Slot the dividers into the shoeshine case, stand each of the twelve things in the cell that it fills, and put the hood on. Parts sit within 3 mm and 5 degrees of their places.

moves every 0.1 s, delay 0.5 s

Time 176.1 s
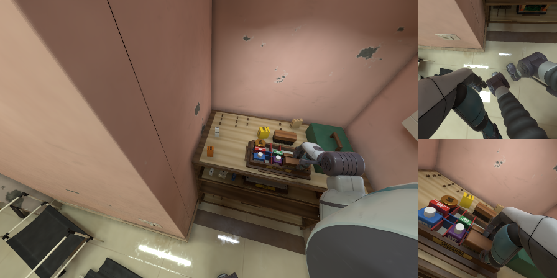C549 R613656346502599512526488596034t521530653i534584655m509585654e601651210 L472702210532563430526423442119t521514652i530370654m506370654e457633119

hold
hold
R500499500
R500498500
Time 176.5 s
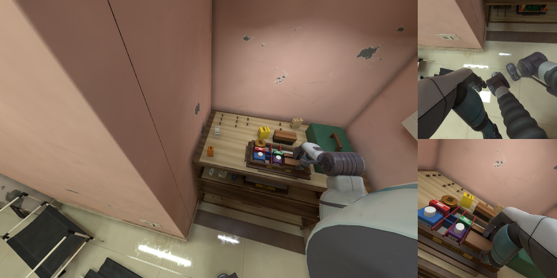C549 R613656346502599512526488596036t522530653i534586655m509587654e601651210 L472702210532563430526423442119t521514652i530370654m506370654e457633119

R500495499
R500493499
R500490500i500501500
R500491501
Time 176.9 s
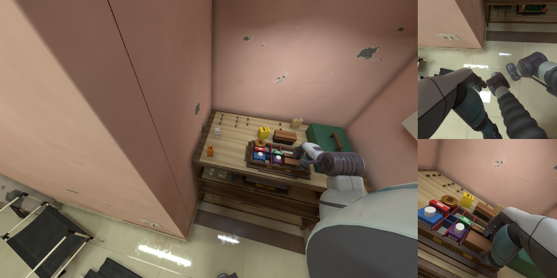C549 R613656346502599512526488596038t521529653i534587655m509588654e601651210 L472702210532563430526423442119t521514652i530370654m506370654e457633119

Rt500499500i499501500
R500499500
hold
hold
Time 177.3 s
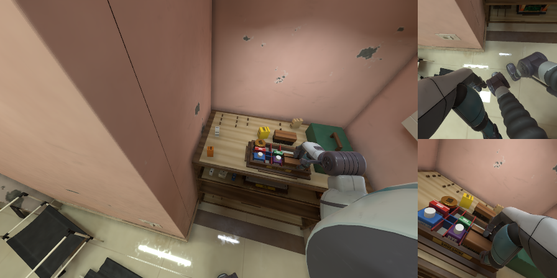C549 R614654346502599512526488596038t521529653i534587655m509588654e602650211 L472702210532563430526423442119t521514652i530370654m506370654e457633119

R498490505t500497500i500503500m500504500
R495482513499498500500t500493500i500507500m500507500
R489484530499495500500t500493500i500507500m500507500
R483497545497493500500
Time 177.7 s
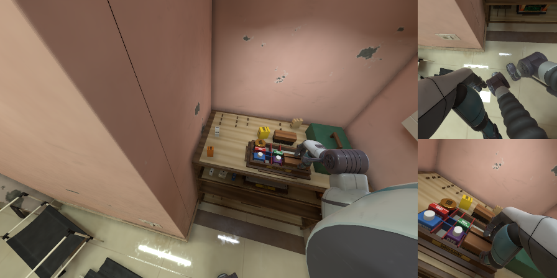C549 R613652346502599512526488596040t521528653i533588655m509588654e602650212 L472702210532563430526423442119t521514652i530370654m506370654e457633119

R480505554497492500500
R479506556497492500500
R479506555497492501500
R478506555497492501500
R478507555498492500500
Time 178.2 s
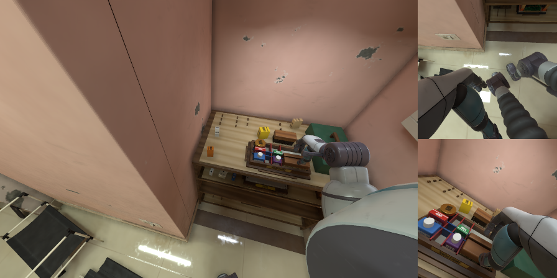C549 R611647354501599511522489597052t521522653i533595655m509595655e607650225 L472702210532564430526423442119t521514652i530370654m506370654e457633119

R478508555498492500500e495492554
R479507555498492500500e492491554
R479506553498492500500
R483505544498493500500
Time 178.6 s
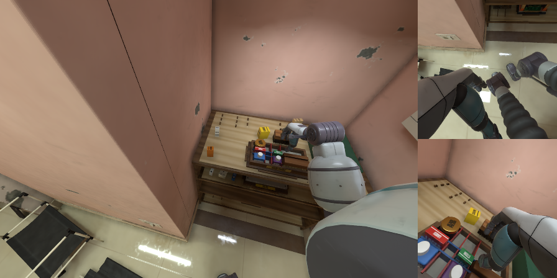C549 R603650373500600506513494599054t521521653i533596655m509595655e610649243 L472702210532563430526423442119t521514652i530370654m506370654e457633119

R487504532499495501500
R493502517
R497501506501499500500
hold
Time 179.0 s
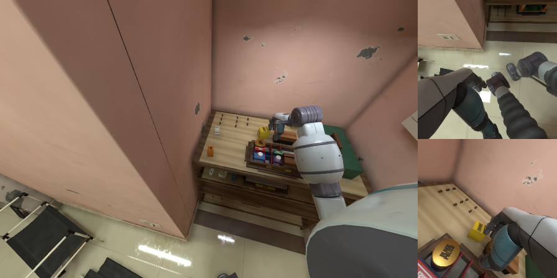C549 R595652394500600502502498600054t521521653i533596655m509595655e609645265 L472702210532564430526423442119t521514652i530370654m506370654e457633119

R500500499
hold
R500504500
R500510499
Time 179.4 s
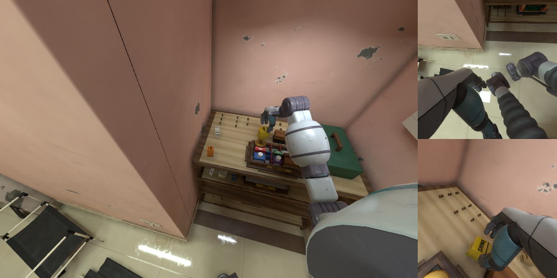C549 R589654408500600499495501600054t521521653i533596655m509595655e607641278 L472702209532563430526423442119t521514652i530370654m506370654e457633119

R500514499501500501500
R500515500
R500514500t500505500i500496500m500496500
R499513500t500506500i500495500m500495500
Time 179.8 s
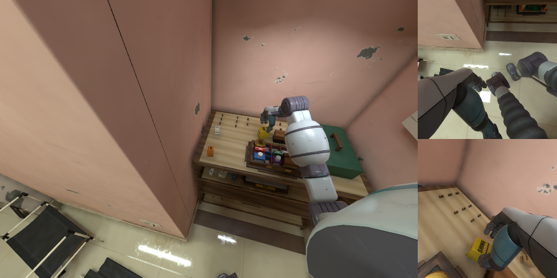C549 R589654408500600499494501600054t521521653i533596655m509595655e607641278 L472702210532563430526423442119t521514652i530370654m506370654e457633119

R499510500t500506500i500495500m500495500
Rt500504500i500495500m500495500
Rt500503500i500498500m500498500
Rt500499500
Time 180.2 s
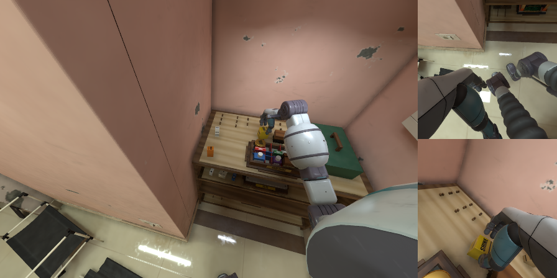C549 R589659408499600500494500600054t521521653i533596655m509595655e606642276 L472702210532563430526423442119t521514652i530370654m506370654e457633119

Ri500496500m500496500
Ri500495500m500495500
Ri500495500m500495500
Rt500502500i500499500m500499500
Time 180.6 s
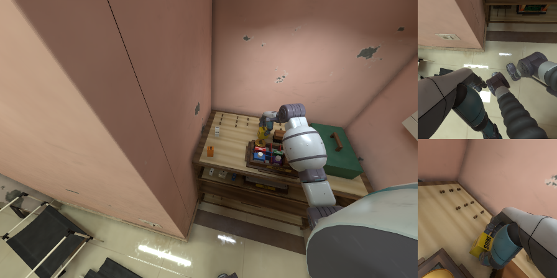C549 R589662408499600500494500600041t521527653i533589655m509589655e606643275 L472702210532563430526423442119t521514652i530370654m506370654e457633119

Rt501509499i500498499m500498499
Rt501515498i499495499m500495498
Rt501518496i499492498m500493497
Rt501516497
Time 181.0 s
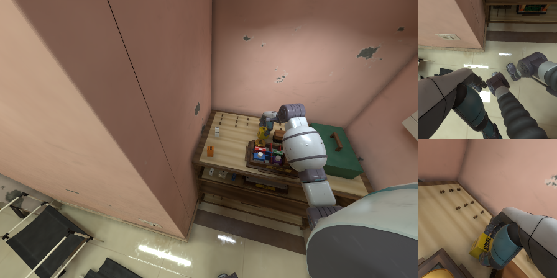C549 R589662408499600500494500600040t521525653i533586655m509586655e606643275 L472702210532563430526423442119t521514652i530370654m506370654e457633119

Rt501516497i499490498m500491497
hold
hold
Ri499491498
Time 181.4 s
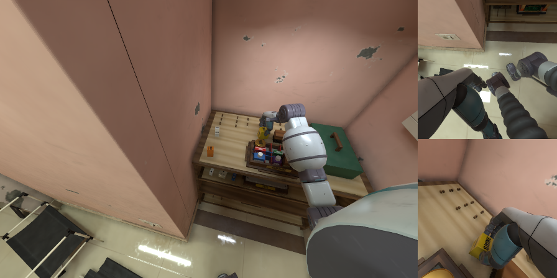C549 R589662408499600500494500600037t522528653i533585655m509585654e606643275 L472702210532563430526423442119t521514652i530370654m506370654e457633119

hold
R500499500
R500491500
R501480499500501500500
R502467495500508500500
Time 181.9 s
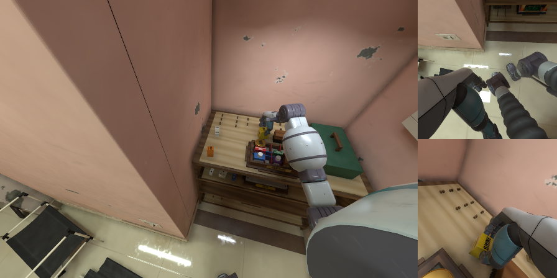C549 R589662408499600500494500600036t521528653i533584655m509585654e606643275 L472702210532563430526423442119t521514652i530370654m506370654e457633119

R502462490500515500500
R502466485499523500500
R504476482499528500500
R505485481499531500500
R505490481499531499500
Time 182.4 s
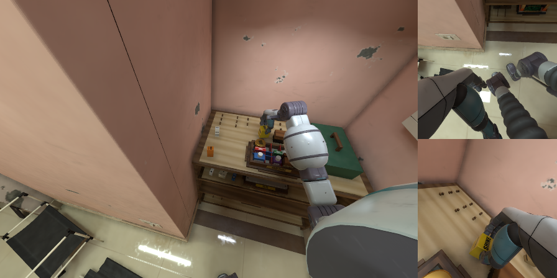C549 R589657408499600500495500600036t521528653i533584655m509585654e606643276 L472702210532563430526423442119t521514652i530370654m506370654e457633119

R504492481499531499500
R504493481499531499500
R504494481500531500500
R505494481499531499500
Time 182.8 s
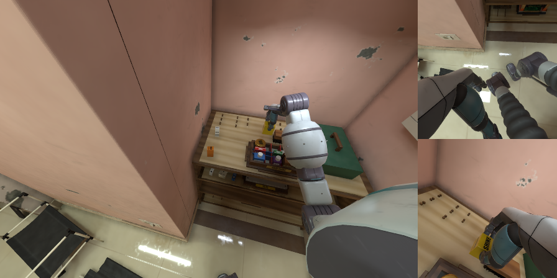C549 R591645401499600501533500594036t521528653i533584655m509584654e600645276 L472702210532563430526423442119t521514652i530370654m506370654e457633119

R505495480499531499500
R505494481499531499500e463504510
R504495481499531500500e455504511
R503495481499531500500e441502514
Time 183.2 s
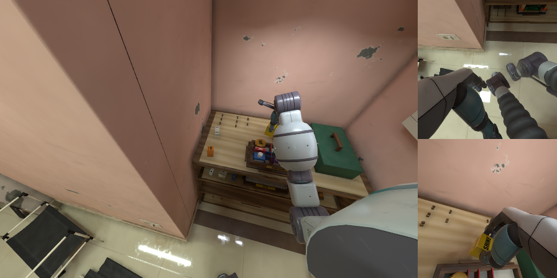C549 R593642393499600501569500573036t521528653i533584655m509585654e590649277 L472702210532563430526423442119t521514652i530370654m506370654e457633119

R504495481499531499500e429499516
R504495481499531499500e420494518
R504496481498531499500e426488519
R503499481498529499500e439486517
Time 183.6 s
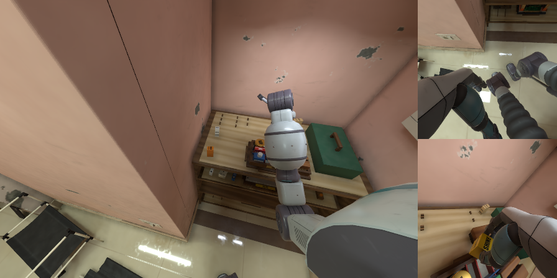C549 R595640387499600502590500543036t521528653i533584655m509585654e581650279 L472702210532564430526423442119t521514652i530370654m506370654e457633119

R502508486498521499500e464491508
R501515492498512499500e485499498
R502512497
hold
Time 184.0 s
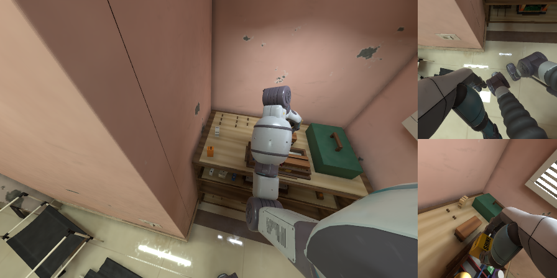C549 R597637378498600502600502497036t521528653i533584655m509584654e547649287 L472702210532563430526423442119t521514652i530370654m506370654e457633119

R500501500500500499500
hold
hold
R500508500500501500500e506504495
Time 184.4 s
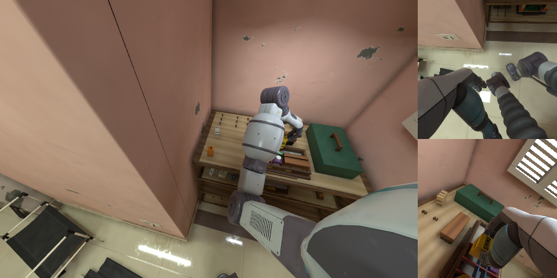C549 R597641374499600501597501477036t521528653i533584655m509584654e538646289 L472702210532563430526423442119t521514652i530370654m506370654e457633119

R500517501501501500500e510507490
R501521500e508508488
R501517501t502517496m499492498e502505491
R500515500e499503493
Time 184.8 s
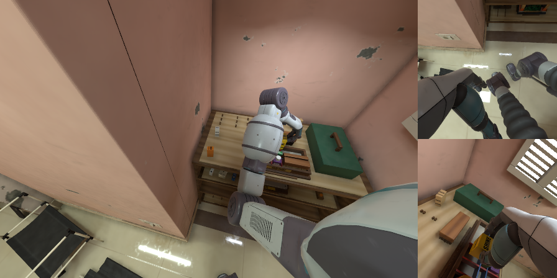C549 R597641374500600501597500477036t521528653i533584655m509584654e538647288 L472702210532563430526423442119t521514652i530370654m506370654e457633119

R499514500e499503493
R500512500e504503493
R500510500e508504494
R500506500e507503496
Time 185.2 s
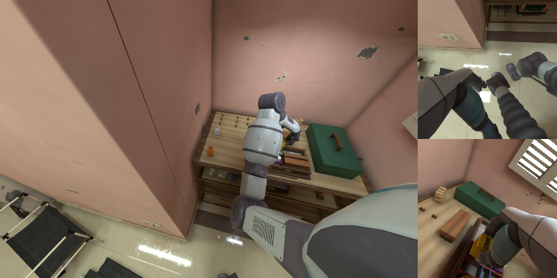C549 R598648374500600502597500476036t521528653i533584655m509584654e540649284 L472702210532563430526423442119t521514652i530370654m506370654e457633119

Re503502498
R500499500501500501500
hold
hold
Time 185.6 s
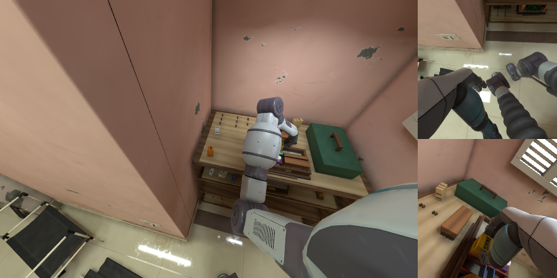C549 R598653375500600502597500476036t522528653i533584655m509584655e541650282 L472702210532563430526423442119t521514652i530370654m506370654e457633119

R500507500
R500513500
R500516500
R500511501t501513497i500494498m500494498
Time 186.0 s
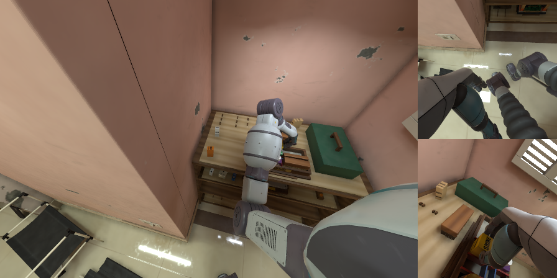C549 R597654374499600502597501476036t522528653i533584655m509584655e543651281 L472702210532563430526423442119t521514652i530370654m506370654e457633119

R500506500t500504499i500498499m500498499
R500502500t500499500i500501500m500501500
hold
Ri500501500m500501500
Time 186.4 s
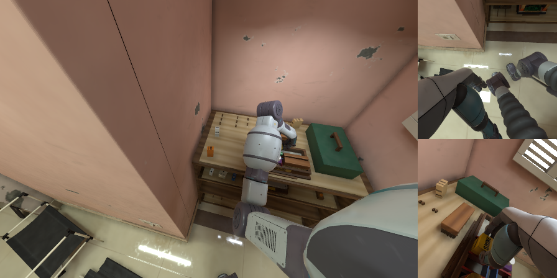C549 R597658374499600502597501476036t522528653i533584655m509584655e542651279 L472702209532563430526423442119t521514652i530370654m506370654e457633119

Rt501500500i500501500m500501500
Rt500498500i500503500m500503500
Rt500496500i500504500m500505500
Rt500496500m500503500
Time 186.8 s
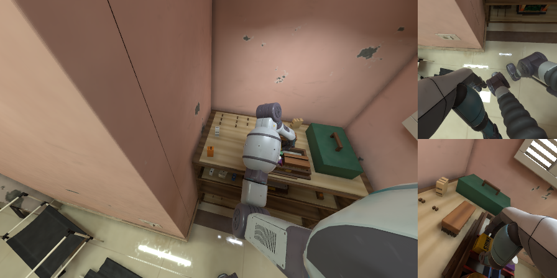C549 R597659374499600502597501476039t521526653i534586655m509586655e542652279 L472702210532563430526423442119t521514652i530370654m506370654e457633119

Rt500498500i500503500m500502500
Rt500501500m500501500
Rt500502500
Rt500502500
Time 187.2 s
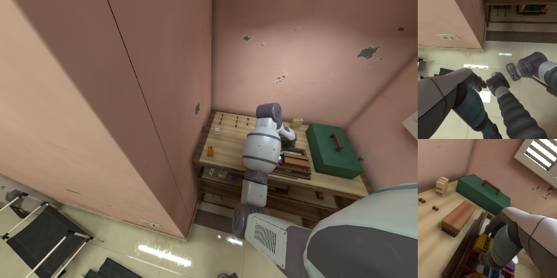C549 R597659374499600502597501476044t522524653i534589655m509589655e542652279 L472702210532563430526423442119t521514652i530370654m506370654e457633119

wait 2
R500491500
R501480500500499500500t500499500i500502500m500502500
R503470504500493499500t500495500i500505500m500506500
R506469508499486500500t500492500i500508500m500509500e519498508
R511479512499477500500t500490500i500509500m500509500
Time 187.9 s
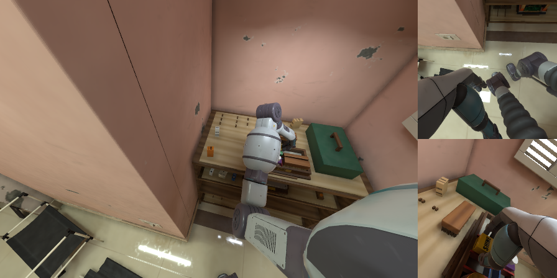C549 R597659374499600502597501476047t522524653i534591655m509591655e542652279 L472702210532563430526423442119t521514652i530370654m506370654e457633119

R514493515500472500500
R515504516500468500500
R515506517500467500500
R515506517501467500500
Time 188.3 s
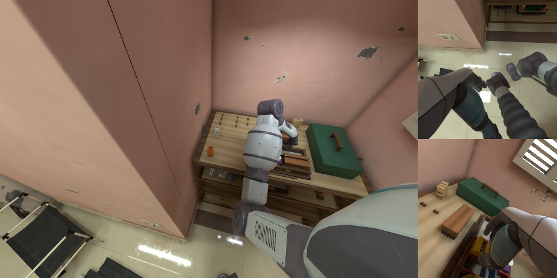C549 R598651375500600502598501482053t522522653i534595655m509595655e545651282 L472702210532563430526423442119t521514652i530370654m506370654e457633119

R516507517501468500500e541505485
R516507518501468500500e558502483
R516507517501468500500e561498484
R515507517501467501500e552495487
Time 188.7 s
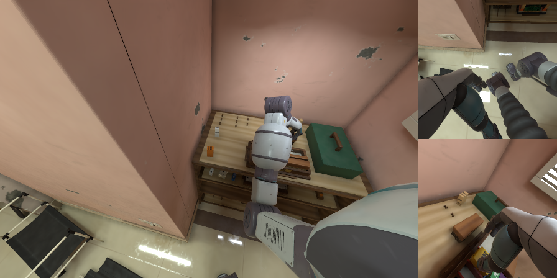C549 R603648381499600500598501520068t522513653i534602655m509602655e557653279 L472702210532563430526423442119t521514652i530370654m506370654e457633119

R515507517501467501500
R515507517501468501500
R514506516501469501500
R512506513501475501500
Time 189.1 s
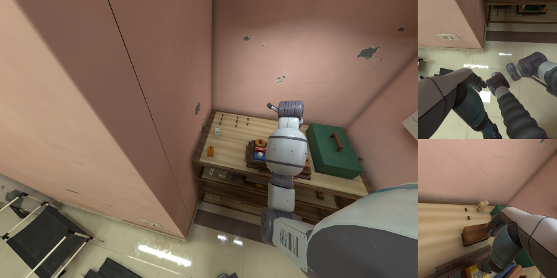C549 R609650387500600500583500556069t522513653i534602655m509602655e571654274 L472702209532563430526423442119t521514652i530370654m506370654e458633119

R509505510501481501500
R505503505501490501500
hold
R500500500
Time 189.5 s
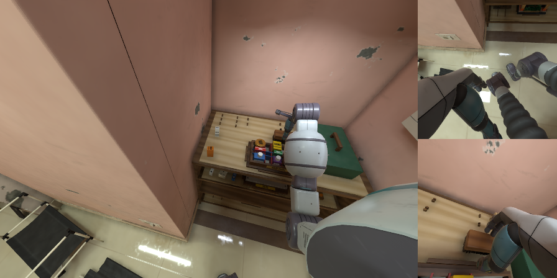C549 R614653394500600499550500586069t522513653i534602655m509602655e590651271 L472702210532563430526423442119t521514652i530370654m506370654e457633119

hold
hold
R500508501
R500514501499499501500t500504500i500498500m500498500
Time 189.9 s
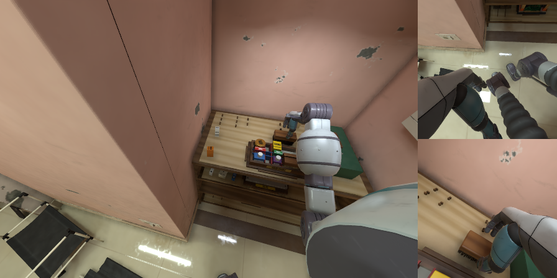C549 R618655398500600500525500597069t522513653i534602655m509602655e600648271 L472702210532563430526423442119t521514652i530370654m506370654e457633119

R500517500t500507500i500495500m500495500
R500514500m500495500
R500509500t500505500i500495500m500495500
Rt500501500i500499500m500499500
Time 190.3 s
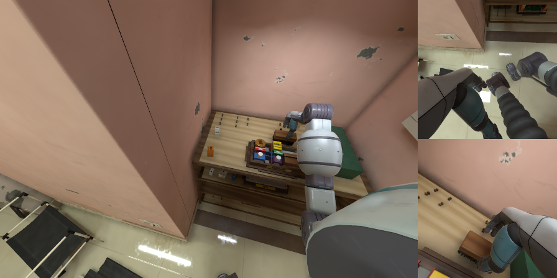C549 R618655398500600500525500597069t522513653i534602655m509602655e600648271 L472702210532563430526423442119t521514652i530370654m506370654e457633119

Rt500508499i500496499m500496499
Rt500511498i499495499m500495498
Rt501516498i499492499m500492498
Rt501517497i499492499m500492498
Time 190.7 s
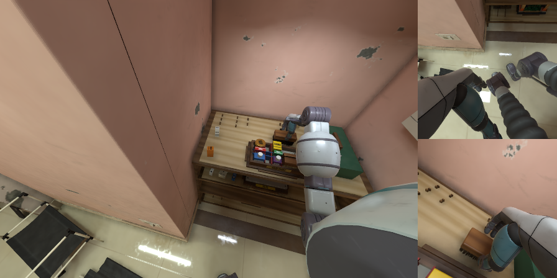C549 R618661398499600499524501597058t522519653i534598655m509598655e599648269 L472702210532563430526423442119t521514652i530370654m506370654e457633119

Rt501519497i499490499m499490498
Rm499490498
Ri500490499
hold
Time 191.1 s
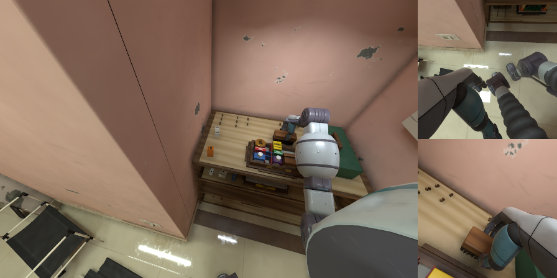C549 R618661399499600499524501597052t522523653i533595654m509595654e599648269 L472702210532563430526423442119t521514652i530370654m506370654e457633119

hold
R500491500
R500481499
R500468496
R500461490
R500460478
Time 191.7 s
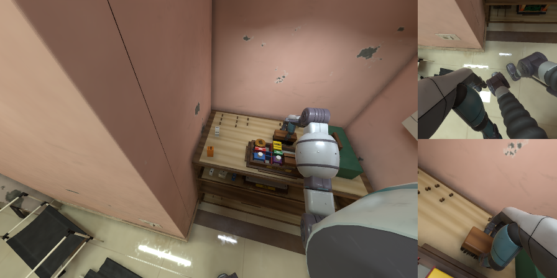C549 R618661399499600499524501597051t521523653i534594654m509594654e599648269 L472702210532563430526423442119t521514652i530370654m506370654e457633119

R501465466
R501474456
R501479452e502507472
R501485452e500508470
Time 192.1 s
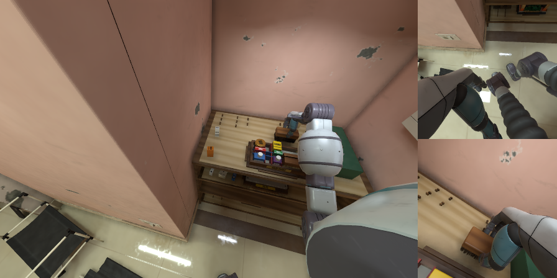C549 R618653398499600499524501597051t521523653i534594654m509594654e600647270 L472702210532563430526423442119t521514652i530370654m506370654e457633119

R501489456499499500500e500507471
R501501470
R501511485
R500513496
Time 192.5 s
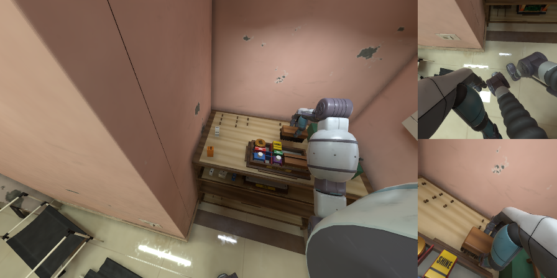C549 R618640384499600500524500597051t521523653i534594654m509594654e603647266 L472702210532563430526423442119t521514652i530370654m506370654e457633119

hold
hold
hold
R499508499
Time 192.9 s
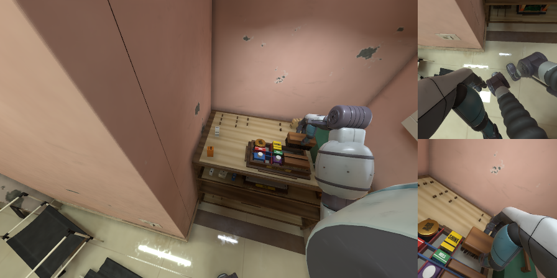C549 R619637369499600500523500597051t521523653i534594654m509594654e603650255 L472702210532564430526423442119t521514652i530370654m506370654e457633119

R499517499501501501500
R499522499
R500518500
R500515500
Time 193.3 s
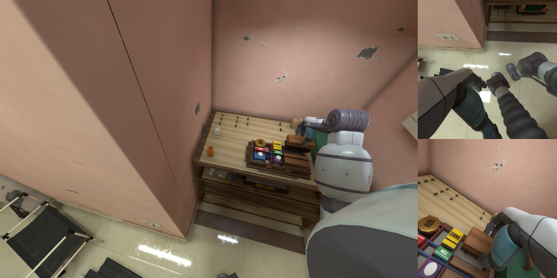C549 R619640369499600499523501597051t521523653i534594654m509594654e602651252 L472702210532563430526423442119t521514652i530370654m506370654e457633119

R500513500
R500512500
R500511500
hold
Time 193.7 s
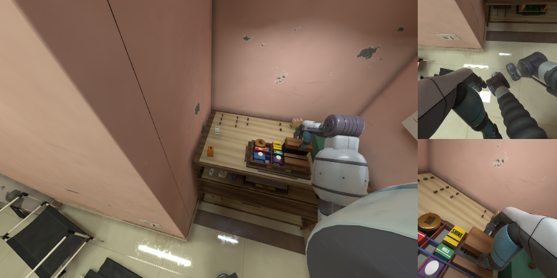C549 R618646368498600500524500597051t521523653i534594654m509594654e600652249 L472702210532563430526423442119t521514652i530370654m506370654e457633119

hold
R500499500
hold
hold
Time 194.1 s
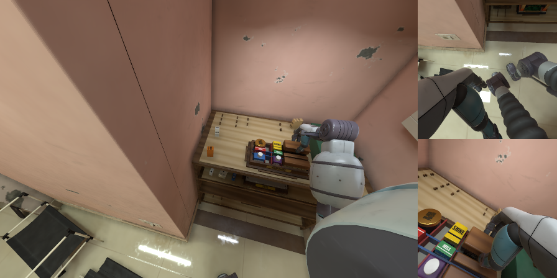C549 R619652369498600500524500597051t521523653i534594654m509594654e598653247 L472702210532563430526423442119t521514652i530370654m506370654e457633119

R500501502496500501500
R501503505492500502500
R502506508489500502500
R503509508489500502500
R502508506493500502500
R501506502496500501500t501515498i499493499m500493499
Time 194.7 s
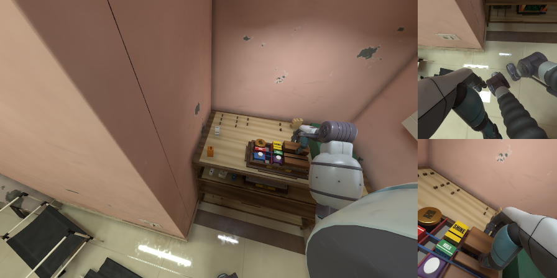C549 R619653369498600500524500597051t521523653i534594654m509594654e598654246 L472702210532563430526423442119t521514652i530370654m506370654e457633119

R501503500t500505500i500498500m500498500
R500501500t500499500i500501500m500501500
hold
Ri500501500
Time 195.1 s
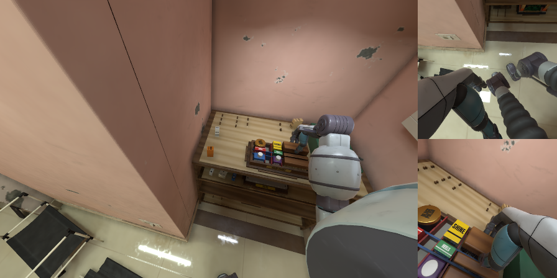C549 R619655370496599487524513596051t521523653i534594654m509594654e601651253 L472702210532563430526423442119t521514652i530370654m506370654e457633119

Rt500499500i500501500m500501500
Rt500498500i500503500m500503500
Rt500497500
Ri500501500m500501500
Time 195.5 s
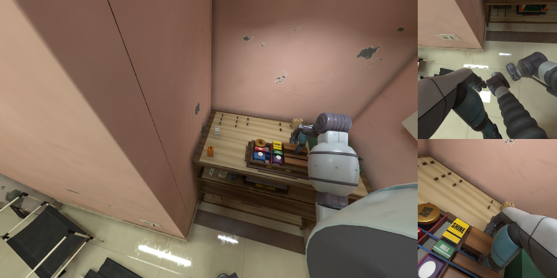C549 R619657371495599484524517596053t521522653i534595655m509595655e602651255 L472702210532563430526423442119t521514652i530370654m506370654e457633119

hold
hold
Rt501500500
R501499501
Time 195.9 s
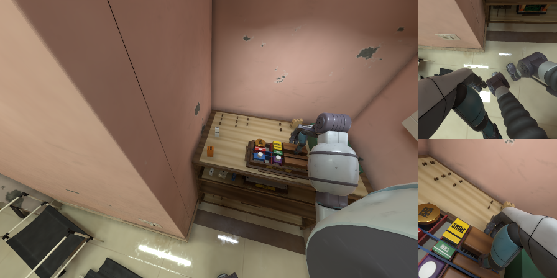C549 R619657371495599484524517596056t521520653i534597655m509597654e602651255 L472702210532563430526423442119t521514652i530370654m506370654e457633119

R501497501
R500494500
R500491500
R500490500
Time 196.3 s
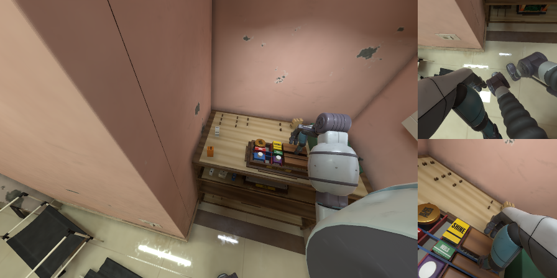C549 R619657371495599484524517596059t521518653i534598655m509598654e602651255 L472702210532563430526423442119t521514652i530370654m506370654e457633119

R500493500
hold
hold
hold
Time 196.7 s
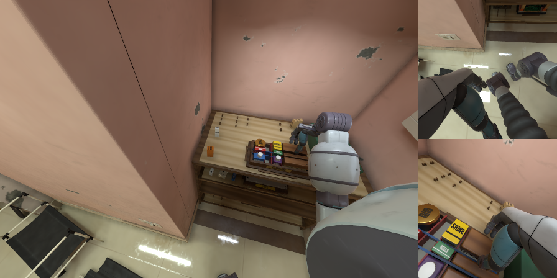C549 R619656371495599484524517596059t522518653i534598655m509598654e603650256 L472702210532563430526423442119t521514652i530370654m506370654e457633119

R503489505501503501500t500496500i500504500m500503500
R507481512502508502500t500495500i500505500m500505500
R515483527504517503500
R522496540505526505500
